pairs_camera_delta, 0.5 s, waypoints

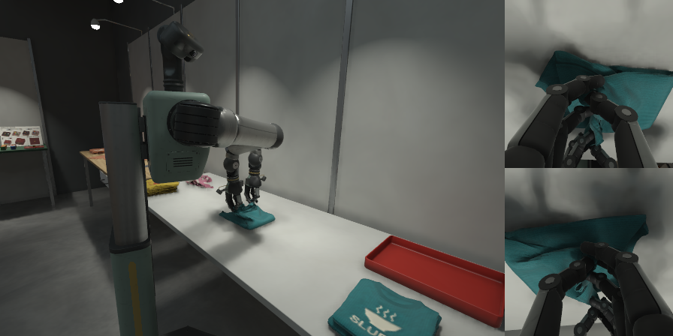R -83 200 1233, 7 94 34, -67 -20 71, 0, tips 0 -2 143, 23 -2 144, 0 16 148, -23 -2 145. L 0 180 1318, -7 98 17, 67 17 -73, 0, tips 0 -1 143, 23 10 141, 0 -15 148, -23 8 141. Base. Camera 533, 1 -98 -22

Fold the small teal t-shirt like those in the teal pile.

R: position x=+21 y=-47 z=-33 rotation rx=+0.3 ry=+0.0 rz=+0.2 thumb thumb_x=+0 thumb_y=+7 thumb_z=-3 index index_x=+0 index_y=+1 index_z=+1 middle middle_x=+0 middle_y=-11 middle_z=-3 ring ring_x=+0 ring_y=+0 ring_z=-1 | L: position x=+22 y=-45 z=-32 rotation rx=+0.0 ry=+0.1 rz=+0.2 thumb thumb_x=+0 thumb_y=-17 thumb_z=-11 index index_x=+0 index_y=+1 index_z=-1 middle middle_x=+0 middle_y=+20 middle_z=-8 ring ring_x=+0 ring_y=+1 ring_z=+0 | base forward=+0 left=+0 turn_left=-0.1
